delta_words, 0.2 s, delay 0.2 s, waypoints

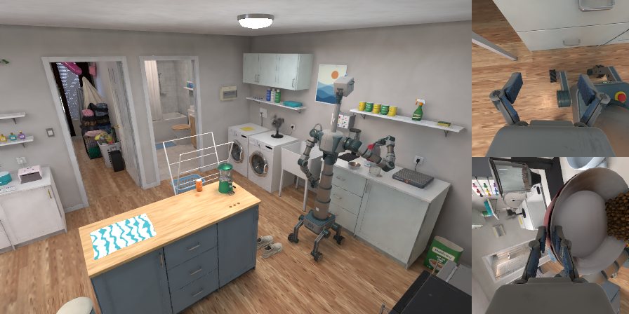R 1519 927 2512, -15 56 82, 15 83 -54, 16. L 1028 1592 2684, 51 81 29, 48 1 -88, 96. Base. Camera 2173, 0 39 92, 100 0 0

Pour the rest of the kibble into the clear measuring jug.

R right 6 near 10 tipaway 3 tipleft 2 close 16 L left 1 down 1 away 1 tipaway 0 B500499500
